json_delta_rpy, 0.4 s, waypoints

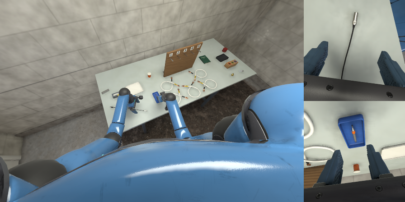R 534 -189 105, 55 10 -83, -18 98 0, 46. L 490 33 90, -8 -24 -97, -95 33 0, 94. Camera 92 -14 909, 46 -10 -88, -22 -98 0

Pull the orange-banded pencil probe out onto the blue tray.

{"right": {"position": {"x": -11.8, "y": -1.9, "z": 11.6}, "grip": 1.00}, "left": {"position": {"x": 0.5, "y": 0.1, "z": -0.3}, "rotation": {"roll": 0.1, "pitch": 0.1, "yaw": 0.0}}}
